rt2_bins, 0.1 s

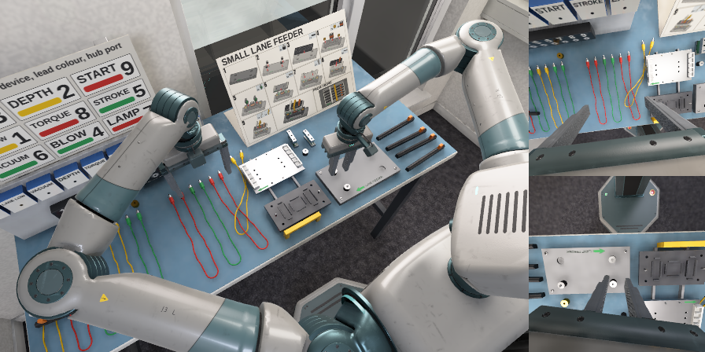R 460 -122 946, 0 0 -100, 18 98 0, 36. L 552 270 1085, 0 0 -100, 0 -100 0, 128. Base. Camera 96 315 1775, 47 -23 -85, -50 -87 -4

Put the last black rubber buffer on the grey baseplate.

0 142 131 126 128 128 114 183 128 128 128 128 128 128 0 128 128 128
